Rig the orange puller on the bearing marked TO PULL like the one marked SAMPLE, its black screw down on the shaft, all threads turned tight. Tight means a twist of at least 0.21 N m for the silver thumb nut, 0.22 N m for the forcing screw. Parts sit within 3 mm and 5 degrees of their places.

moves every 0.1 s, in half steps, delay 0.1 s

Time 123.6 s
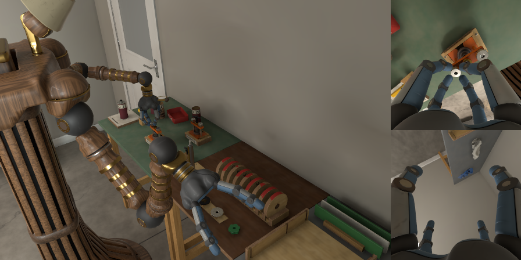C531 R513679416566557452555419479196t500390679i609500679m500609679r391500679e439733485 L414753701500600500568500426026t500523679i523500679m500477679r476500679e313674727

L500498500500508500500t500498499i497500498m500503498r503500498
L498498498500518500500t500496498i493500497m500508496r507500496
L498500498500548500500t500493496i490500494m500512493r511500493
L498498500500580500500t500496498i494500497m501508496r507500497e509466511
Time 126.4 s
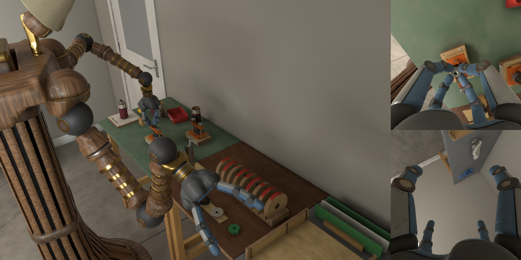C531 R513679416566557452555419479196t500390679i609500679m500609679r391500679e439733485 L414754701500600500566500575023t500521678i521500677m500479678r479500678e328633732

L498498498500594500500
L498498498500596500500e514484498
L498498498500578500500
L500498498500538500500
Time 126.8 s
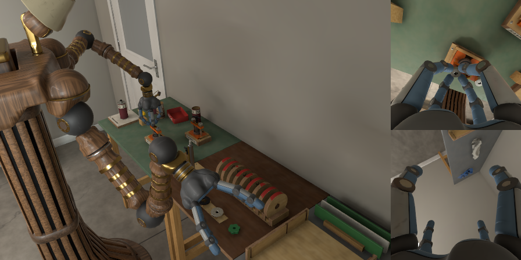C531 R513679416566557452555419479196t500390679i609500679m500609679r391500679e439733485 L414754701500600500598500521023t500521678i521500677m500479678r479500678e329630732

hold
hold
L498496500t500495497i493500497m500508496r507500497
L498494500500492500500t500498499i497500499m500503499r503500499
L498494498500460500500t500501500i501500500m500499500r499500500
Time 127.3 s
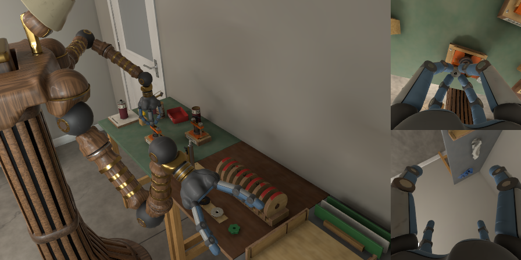C531 R513679416566557452555419479196t500390679i609500679m500609679r391500679e439733485 L414754702500600500599500512023t500521678i521500678m500479678r479500678e330629732

L498494498500426498500t500501500i501500500m500499500e496508501
L498494498502410498500t500502500i502499500m499499500r498500500
L498496498502408500500
L498500500500408500500r499500500e494518503
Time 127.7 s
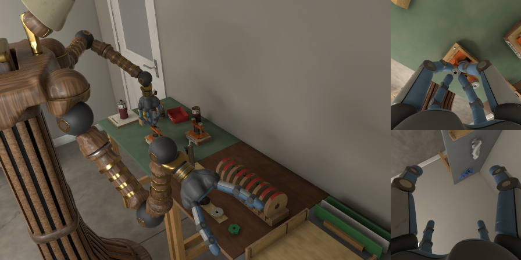C531 R513679416566557452555419479196t500390679i609500679m500609679r391500679e439733485 L414753701500600501582499557026t500523678i523500678m501477679r477500678e328631732

L498500500500408500500t500501500m500498500r499500500
L498500500500408500500t500502500i501500500r498500500
L498500498500408500500t500502501m500498500e496522501
L498498498500408500500i502500501m500498500r498500501
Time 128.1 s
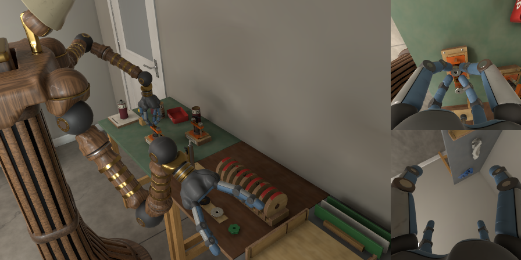C531 R513679416566557452555419479196t500390679i609500679m500609679r391500679e439733485 L414753701500600501516500599030t500525678i525500678m500475679r475500678e325636733

L500496500500408498500e492516501
Re498498502 L498498500500408498500
L496502499500408500500
L498502498500410500500e494524501
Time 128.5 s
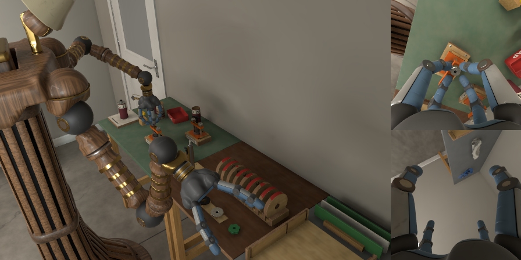C531 R513679416566557452555419479196t500390679i609500679m500609679r391500679e439732485 L414753702500600500455500589032t500526679i526500679m500474679r474500679e324639733

L500496500500408500500
L500498498500406500500
L498500498500406500500e494530499
L498500500500404498500
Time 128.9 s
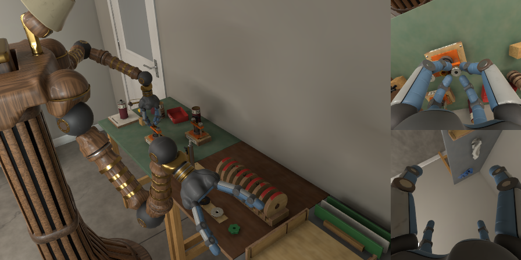C531 R513679416566557452555419479196t500390679i609500679m500609679r391500679e439733484 L414753701500600500404500529033t500526679i526500679m500474679r474500679e321647733

L498498500500404500500e492524499
L498498498500404500500
L498500498502404500500
L498500498500404500500e494530497
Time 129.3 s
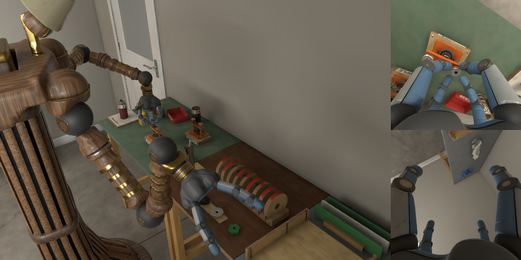C531 R513679416566557452555419479196t500390679i609500679m500609679r391500679e439733484 L414753701500600500406500465033t500526679i526500679m500474679r474500679e319651732

L498498498500404498500
L498498500500404498500
L498500500500404500500e495534495
L498500500500404500500
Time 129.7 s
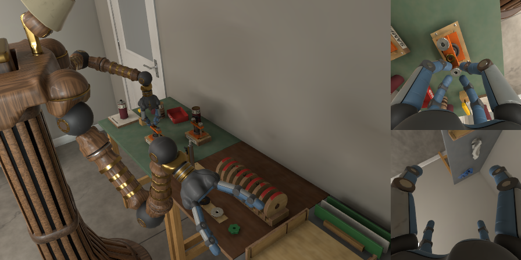C531 R513679416566557452555419479196t500390679i609500679m500609679r391500679e439733484 L414753701500600500455500411033t500526679i526500679m500474679r474500679e316659731

L500498498502404500500e497532494
L498500498502404500500
L498502500500404498500e494542489
L498504498500408498500
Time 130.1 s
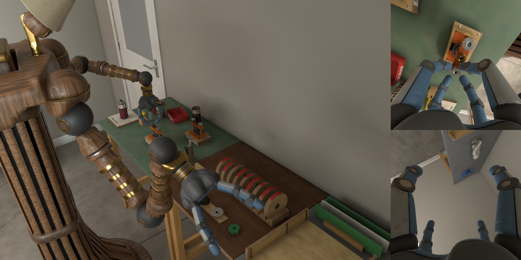C531 R513679416566557452555419479196t500390679i609500679m500609679r391500679e439733484 L414753701500600501528501404033t500526679i526500679m500474679r474500679e315667729

L498502498500438500500
hold
L500500500502496500500
hold
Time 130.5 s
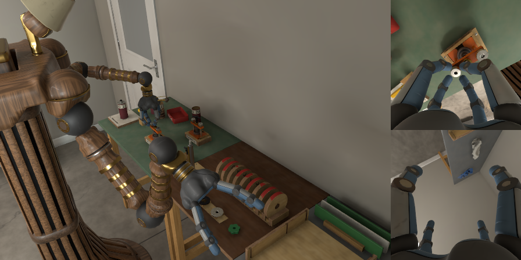C531 R513679416566557452555419479196t500390679i609500679m500609679r391500679e439733484 L414753701500600500568500427032t500526679i526500679m500474679r474500679e313673727

L498500498500502500500
Lt500501500
Lt500499500i498500500m500501500r502500500
Lt500495500i495500500m500505500r505500500
